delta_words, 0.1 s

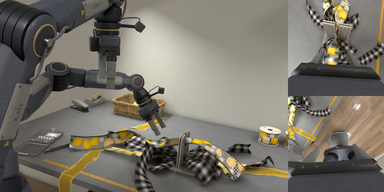R -93 187 827, 0 100 0, 30 0 -95, 110. L 95 482 1236, 53 84 -13, -32 5 -95, 73. Camera 631, 1 27 96, 100 -5 0

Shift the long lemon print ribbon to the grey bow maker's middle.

R right 0 tipaway 0 L right 7 down 17 away 5 tipaway 0
